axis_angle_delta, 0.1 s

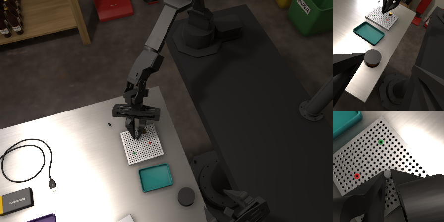R 439 -92 876, 21 45 -87, 91 -42 0, 9. L 299 214 1003, 21 -76 -61, -95 -30 6, 66. Camera 482 318 1755, -17 -46 -87, -95 32 1

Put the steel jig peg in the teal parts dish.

right position: -0.1 -0.1 0.9; rotation: -0.79 0.55 0.27 0.2; gripper: 0.5
left position: 0.0 0.0 0.0
